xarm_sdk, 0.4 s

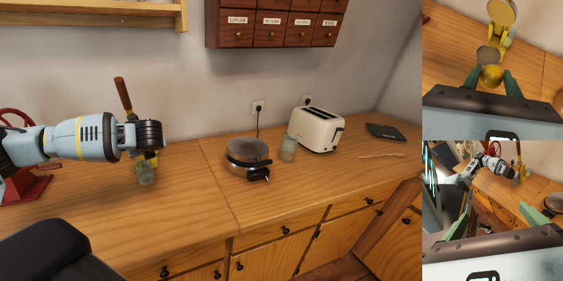R 312 -87 1482, -11 82 -56, 99 14 1, 110. L 468 497 1105, 40 65 -65, 85 -53 -1, 49. Camera 110 41 1455, 77 39 -51, 46 -89 0
right.set_servo_cartesian([312.2, -86.9, 1482.0, 178.6, -55.7, 99.3])
right.set_gripper_position(850)
left.set_servo_cartesian([468.2, 497.2, 1104.5, -179.1, -49.7, 57.2])
left.set_gripper_position(375)

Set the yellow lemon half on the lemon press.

right.set_servo_cartesian([312.5, -87.0, 1481.9, 178.6, -55.7, 99.3])
left.set_servo_cartesian([462.3, 506.8, 1107.0, -179.5, -50.1, 59.0])
left.set_gripper_position(298)
